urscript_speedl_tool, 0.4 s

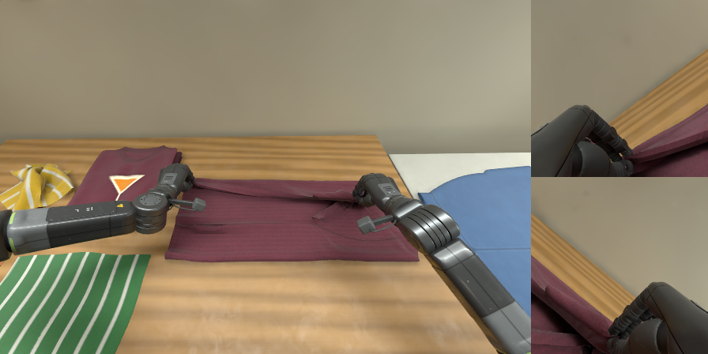R 260 493 368, -6 90 43, -11 -43 90, 0, tips 14 36 125, 20 51 126, 4 49 127, -12 47 122, -28 49 109. L -243 530 449, 0 86 51, 0 51 -86, 0, tips 15 -36 125, 23 -51 126, 4 -50 126, -12 -47 122, -28 -49 109. Base. Head 0 46. Camera 1372, 0 75 66, 100 0 0

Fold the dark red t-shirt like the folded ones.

speedl(in_tool([0.003, -0.071, 0.054, -0.11, 0.03, -0.06]), a=5) # right
rq_move(255) # right
set_thumb([0.000, 0.000, 0.000]) # right
set_index([0.000, 0.000, 0.000]) # right
set_middle([0.000, 0.000, 0.000]) # right
set_ring([0.000, 0.000, 0.000]) # right
set_little([0.000, 0.000, 0.000]) # right
speedl(in_tool([-0.001, 0.023, 0.014, 0.15, 0.00, 0.00]), a=5) # left
rq_move(255) # left
set_thumb([0.000, 0.000, 0.000]) # left
set_index([0.000, 0.000, 0.000]) # left
set_middle([0.000, 0.000, 0.000]) # left
set_ring([0.000, 0.000, 0.000]) # left
set_little([0.000, 0.000, 0.000]) # left
set_base([0.000, 0.000, 0.000])
set_head([0.00, 0.00])
